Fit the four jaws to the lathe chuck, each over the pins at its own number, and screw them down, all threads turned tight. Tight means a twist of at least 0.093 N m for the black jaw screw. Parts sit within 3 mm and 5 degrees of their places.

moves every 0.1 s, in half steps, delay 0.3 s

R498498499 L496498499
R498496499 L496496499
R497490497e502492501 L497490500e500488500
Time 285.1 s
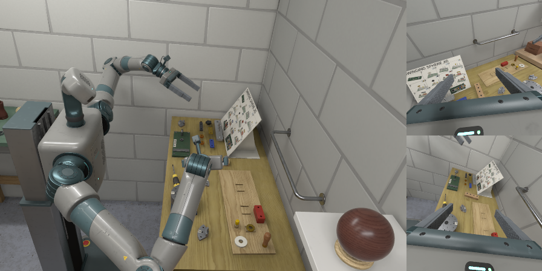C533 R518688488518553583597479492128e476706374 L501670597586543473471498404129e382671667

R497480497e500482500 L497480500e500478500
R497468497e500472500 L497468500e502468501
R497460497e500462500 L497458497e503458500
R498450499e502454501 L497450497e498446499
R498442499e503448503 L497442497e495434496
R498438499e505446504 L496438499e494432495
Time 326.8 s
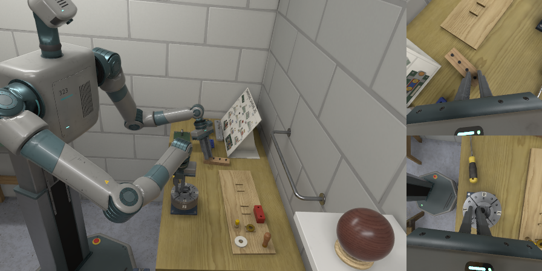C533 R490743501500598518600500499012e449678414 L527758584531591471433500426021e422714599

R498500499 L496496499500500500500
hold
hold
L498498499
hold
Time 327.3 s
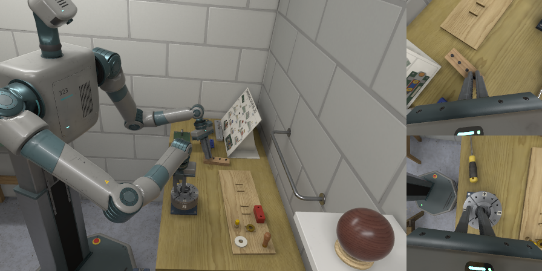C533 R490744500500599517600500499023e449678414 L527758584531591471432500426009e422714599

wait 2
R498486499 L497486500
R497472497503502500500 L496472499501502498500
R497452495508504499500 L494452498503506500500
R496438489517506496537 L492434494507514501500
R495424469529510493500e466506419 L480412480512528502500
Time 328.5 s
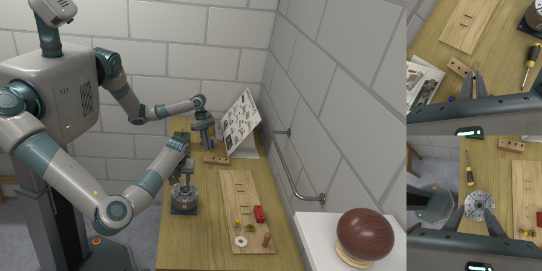C533 R490727494506593536600497491060e444677401 L523740580525593473420505441009e426709605

R488434409546514495500 L442452380510576503500e592408552
R489444420539510497500 L447464374509578502500e602424518
R492456438531508497500 L452476371506580502500e607446485
R493466455523506498500 L456488369503582503500e607464460
R493478474 L459498369502582504500e606478440
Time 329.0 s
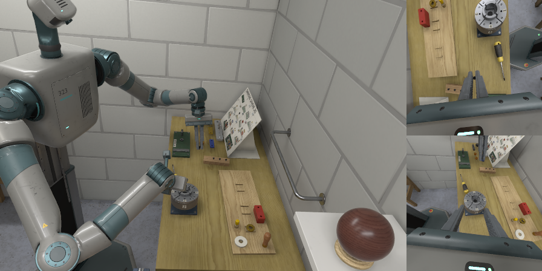C533 R488711473518571568597498476060e418682371 L511725556510597477401509493009e440690622

R496488486 L461508370499582504500e600492422
L459518374499584507500e594500410
L457524380498584509500e588500402
L454530390498584512500e582492402
L449534402497582516500e571496400
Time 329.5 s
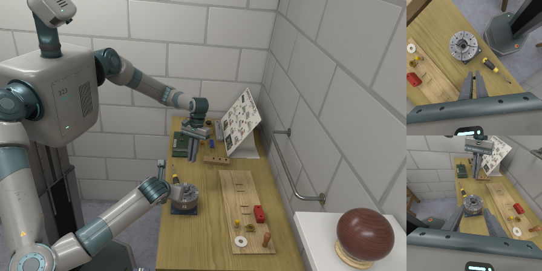C533 R487705465521562576596500473060e407682363 L501724527493598479416506554009e464682614

L445536420499578520500e563492409
L445534438498572521500e551494415
L451526459498560521500e543486434
L461522475496550520500e531488450
L473518488496534515500e519494469
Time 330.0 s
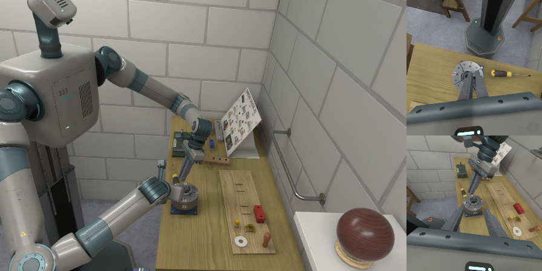C533 R487705464521562576596500473060e407682363 L491732504471595490465499594009e481682592

L485518496495522509500
L493512499
L494508500499504502500
hold
R497498500
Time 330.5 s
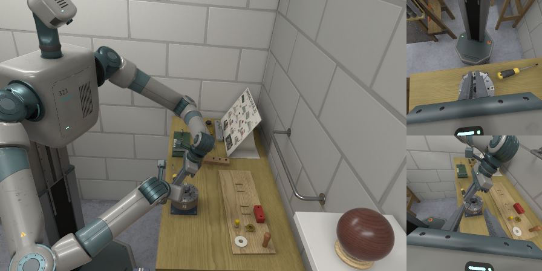C533 R487705464521562576596500473060e407682363 L484737500458591499496500600009e487680582

hold
hold
hold
L499498502
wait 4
R497498503 L499500502
hold
hold
hold
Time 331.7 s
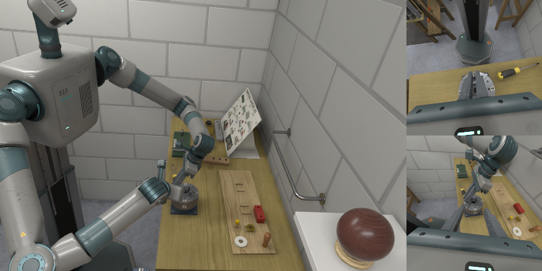C533 R487705464521562576596500473060e407682363 L484738500458591499497500600009e487680582

hold
L497502500
L497506500
L498510499
L498512499
L498512499
L498510499
